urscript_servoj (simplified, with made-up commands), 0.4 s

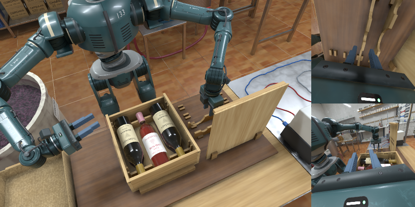R joints 81 55 -97 76 1 82 -107, 468 -180 307, -24 97 1, 97 24 2, 35. L joints 78 54 -93 94 82 -78 130, 476 292 102, -1 -1 -100, 100 -1 0, 36. Torso joints 463. Base. Camera 950 -92 876, -61 18 -77, 39 92 -9
right: servoj([1.4123, 0.9565, -1.6957, 1.3287, 0.0188, 1.4397, -1.8645])
right: rq_move(173)
left: servoj([1.3566, 0.9496, -1.6175, 1.6409, 1.4375, -1.3593, 2.2710])
left: rq_move(171)
set_torso([0.463])
set_base([0.000, 0.000, 0.0000])

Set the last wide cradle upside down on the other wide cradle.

left: servoj([1.3045, 0.9301, -1.6281, 1.6057, 1.4067, -1.3070, 2.2638])
set_base([0.000, 0.000, 0.0001])
